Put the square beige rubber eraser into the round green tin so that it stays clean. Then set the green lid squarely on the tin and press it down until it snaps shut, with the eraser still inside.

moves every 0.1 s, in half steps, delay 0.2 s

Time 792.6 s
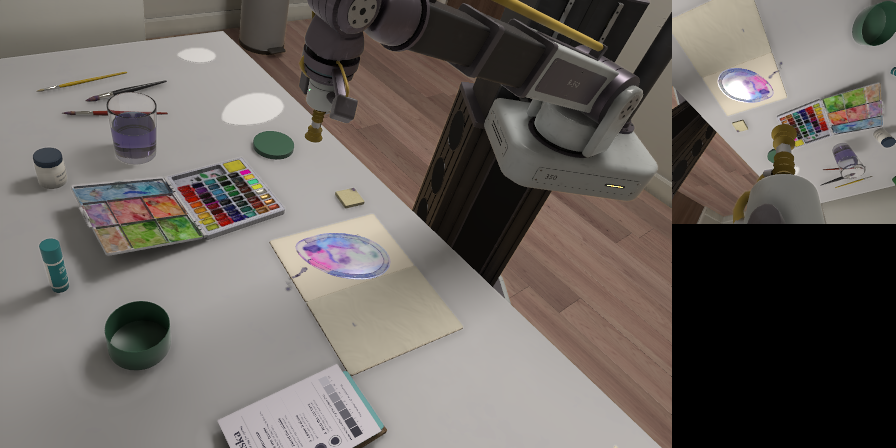C544 R512606398498600501409498459040e533565411

hold
R505506507497504503500
R510516519493510507500
R517528534488518513500
R524538548484524515500
R527544557482528517500
R529548561482530517500
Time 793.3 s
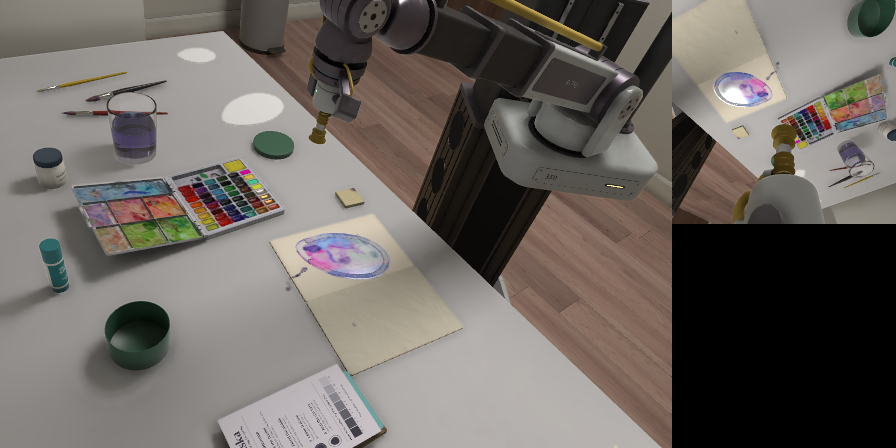C544 R515610403491599495406490467040e538568416

R532552563484532515500
R533554568487534512500
R534556570489536506500
R534558573493538502500
R534558570496538496500
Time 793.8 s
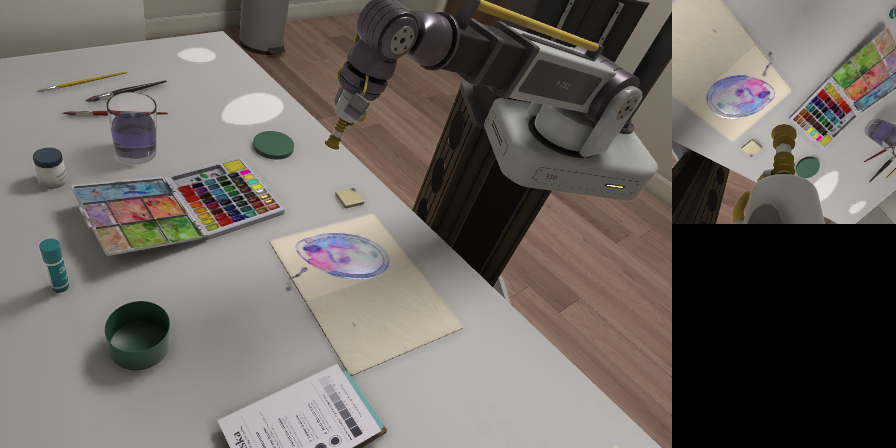C544 R523623419476596486403476497040e554582436

R532554566498536493500
R532552563499536489500
R532552563501536484500
R530554565502536483500
R529558564502534483500
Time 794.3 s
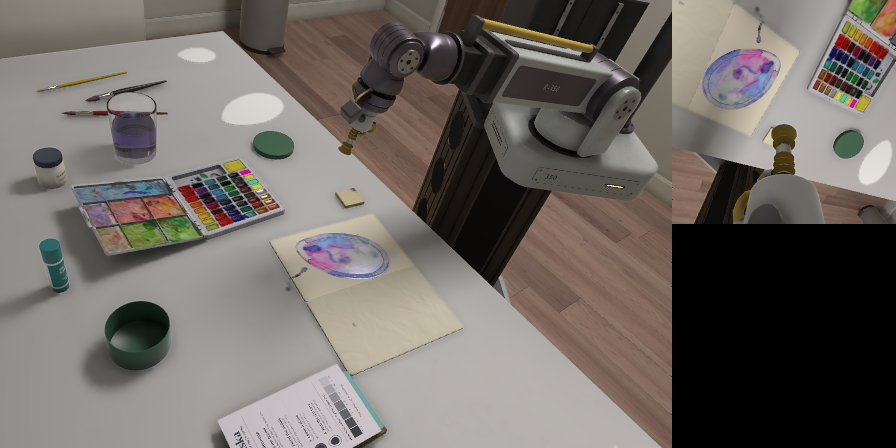C544 R531637437478597491406481530040e564594450

R532566563502532483500
R532578563502532483500
R529586558503528484500
R524590548504522487500
R517576534502516489500
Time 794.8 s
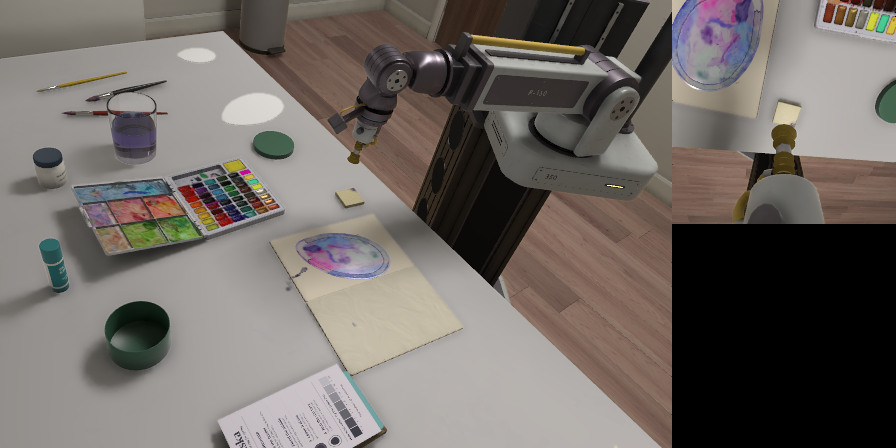C544 R539655453491600497418494556040e566607462

R510556522502510491500
R503532511501506496500
hold
hold
hold
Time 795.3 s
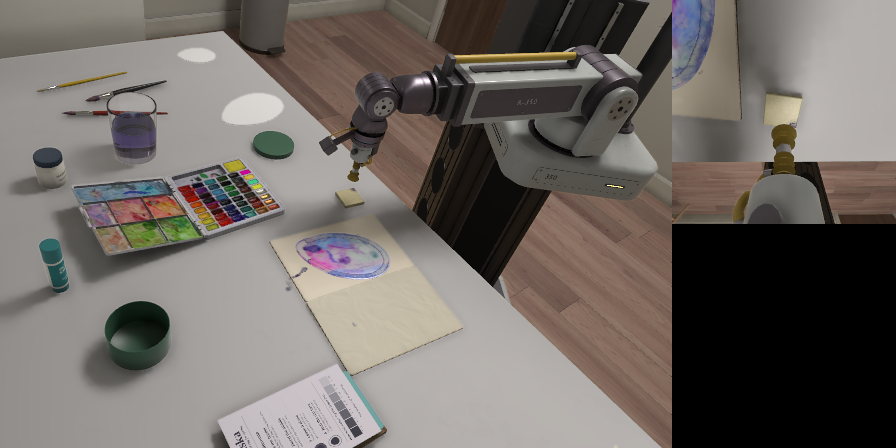C544 R542670460498600499424499565040e567620468

hold
R503512500
R503524500501500499500
R506540500
R503546500501500499460
R503542500
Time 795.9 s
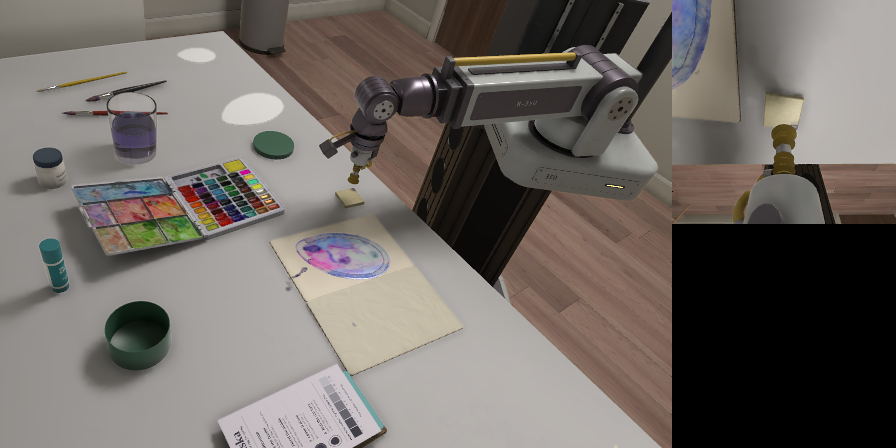C544 R542672460499600500424499565040e567622468

R500530500
R500524500
R500518500
R500512500
hold
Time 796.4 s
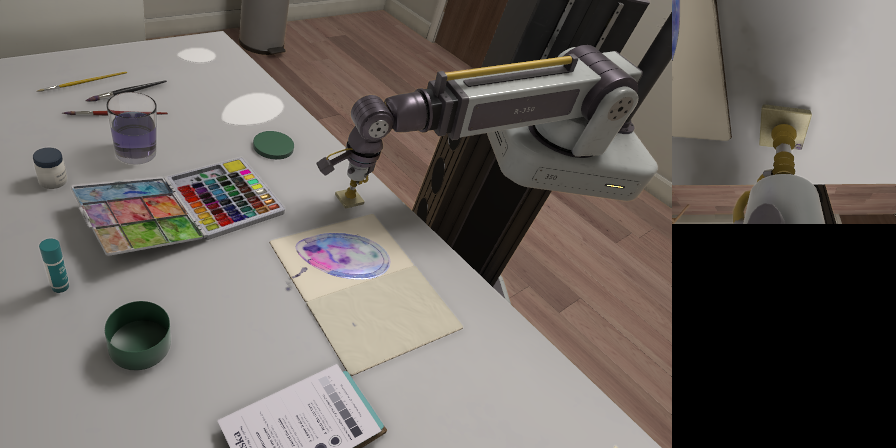C544 R543682460499600500424499565000e567630467

R500496500
R500486500
R501476499
R498470496
R494460492499500501500
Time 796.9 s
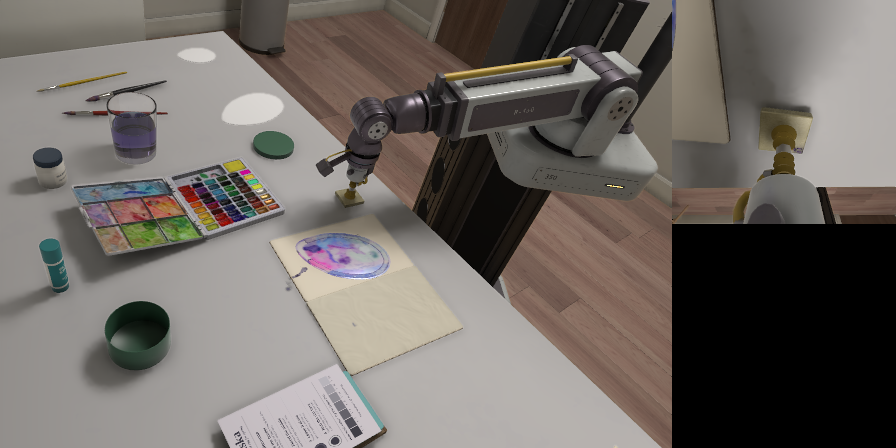C544 R543682460499600500424499565000e567630467

R491454489497500503500
R492458491497500506500
R495470493
R497484497500500503500
hold
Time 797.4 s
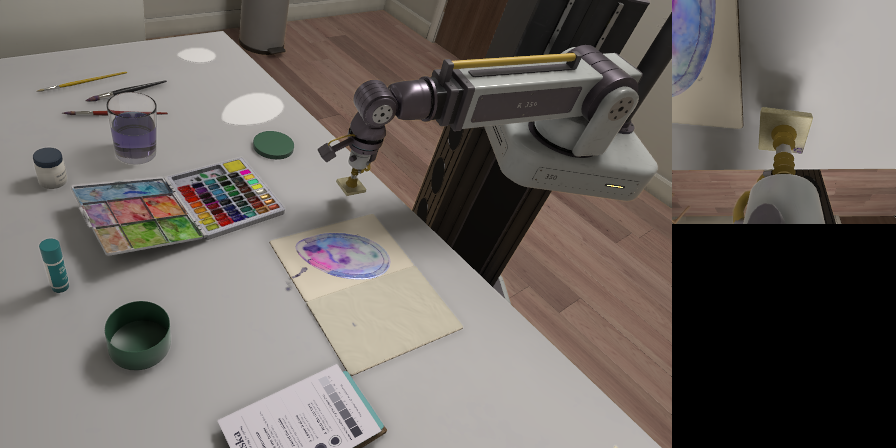C544 R541672458497600499424499565000e567622466

hold
hold
R491490489497500503500
R480480477496500507500
R464470457494500513500
R450464442491500516500
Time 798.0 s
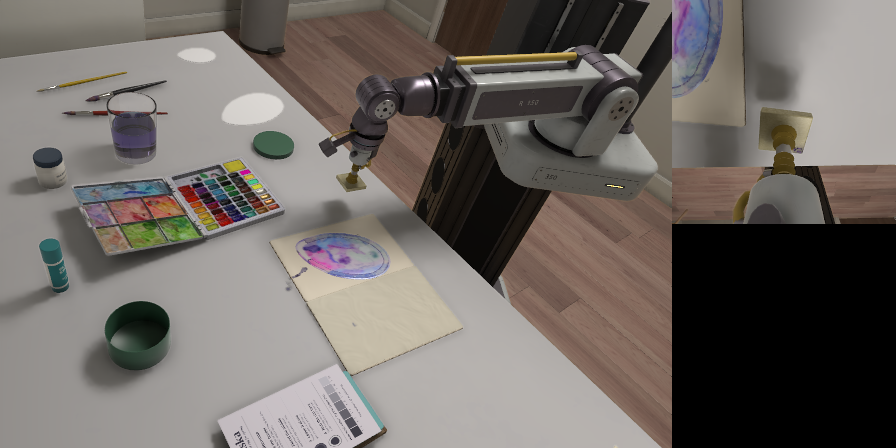C544 R540669457495600498424497565000e567620466

R439462430490500518500
R433466422490500518500
R429474418490498518500
R427482416489498515500
R427492416492500512500
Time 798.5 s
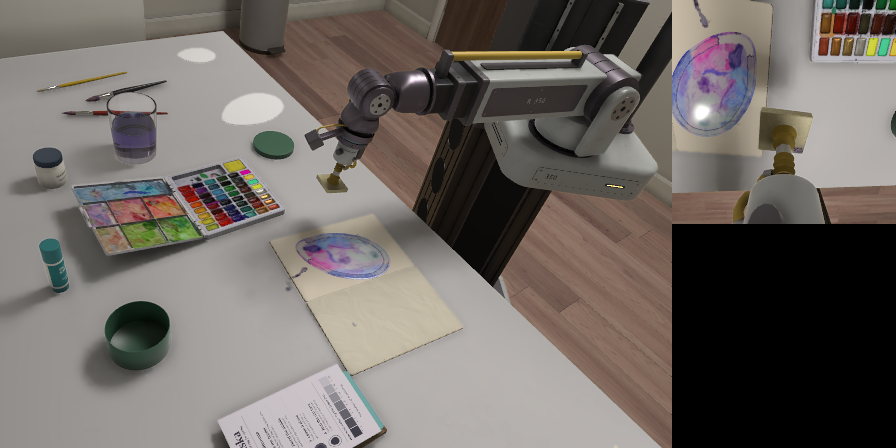C544 R528661442482598491425492566000e560614456

R427498413493500510500
R429500415495500509500
R427500416496500507500
R427500416
R427500416
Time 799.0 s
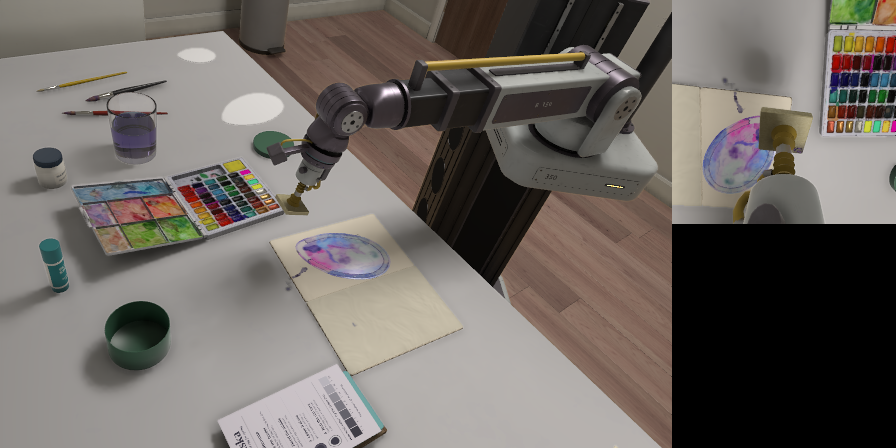C544 R509658420472595485426489566000e545613438

R427500416
R427500413499500499500
R429500415500500497500
R427500416501500496500
R427500416503500494500
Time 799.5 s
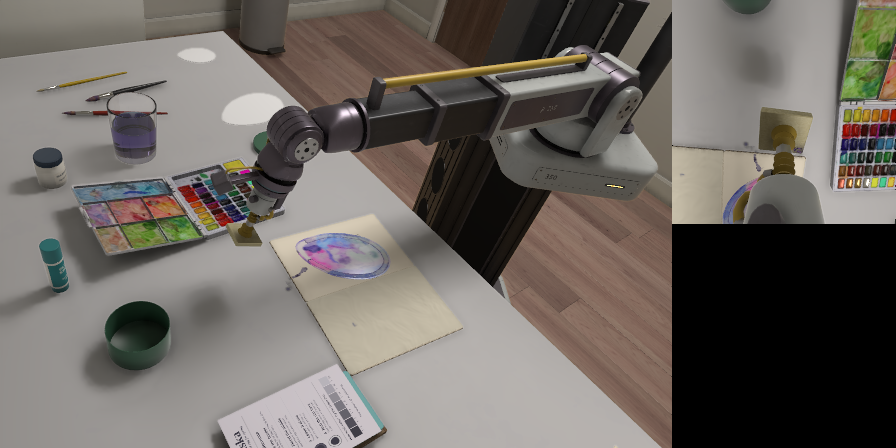C544 R490658398471594484426488566000e526613418

R427500416504500493500
R429500415504500490500
R429504415504500490500
R435512426504500490500
R444518437504500490500
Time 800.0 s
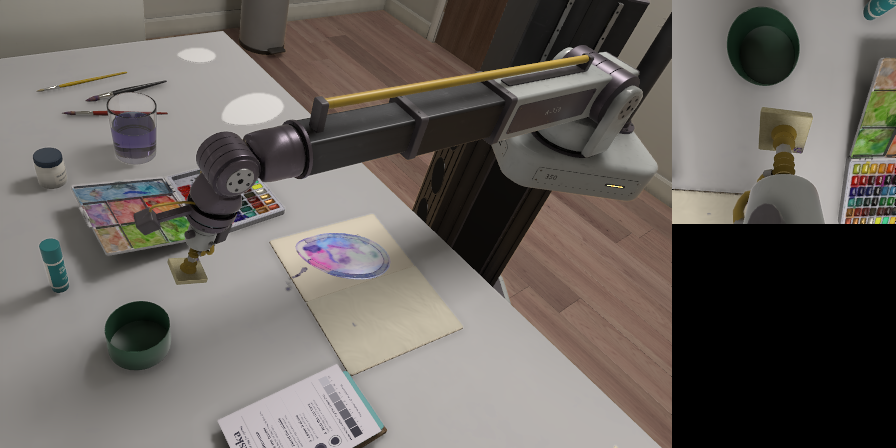C544 R472658376477596486425491566000e504612396

R461522454504500490500
R476522470504498493500
R489514485
hold
hold
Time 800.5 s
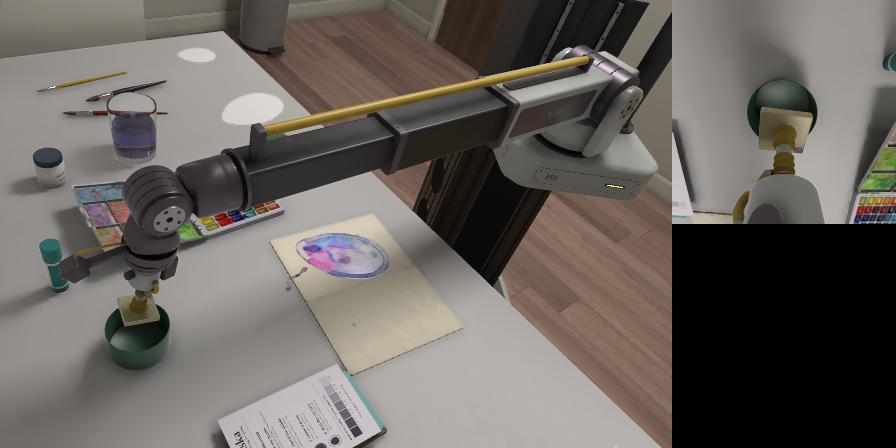C544 R459663361485598490424495565000e487615380

hold
hold
R499516501505502491500
R500536503509502484500
R499558501512500481500
R500566500513500482500
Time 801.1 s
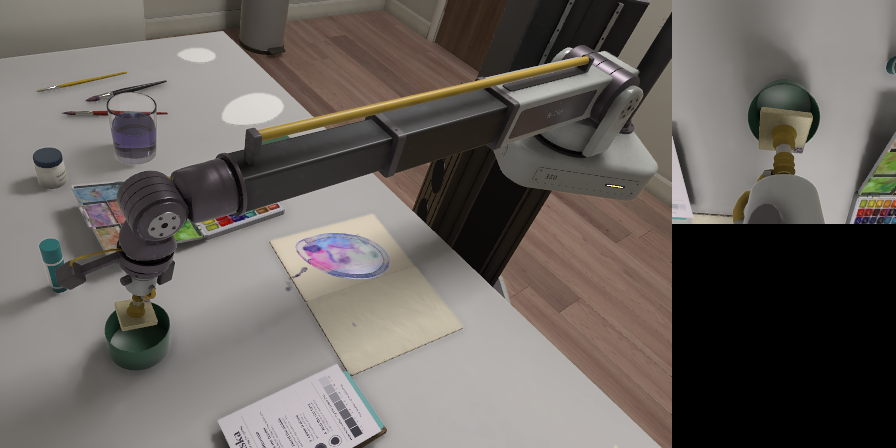C544 R459664360487599491424496565000e486617379

R500560500509500487500
R500546500
R501532501
R501524499500500500530
R500514500
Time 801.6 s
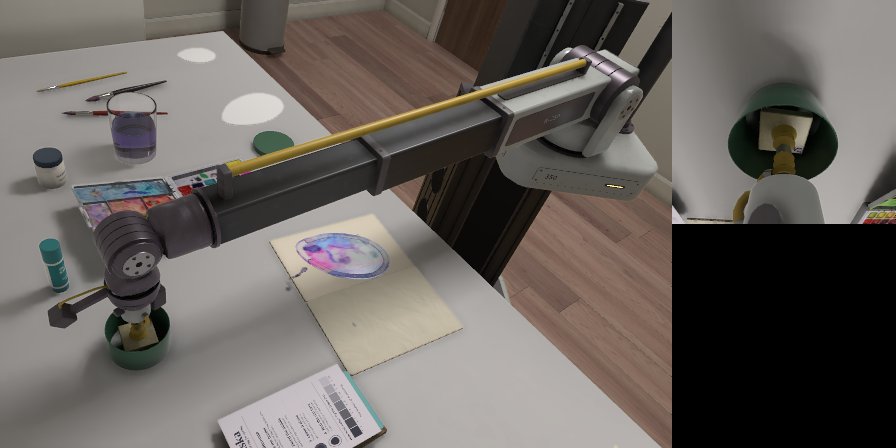C544 R459679360500600500424500565000e480629375

R500506500
hold
hold
hold
R500488500
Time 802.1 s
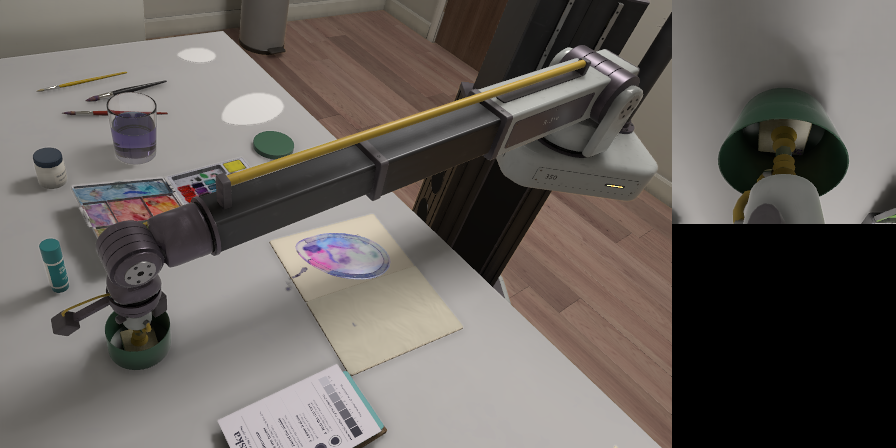C544 R459682361500600500424500565040e480632375

R500472500
R500448500
R502428504499500504500
R507418525498500509500
R517422550496500510500
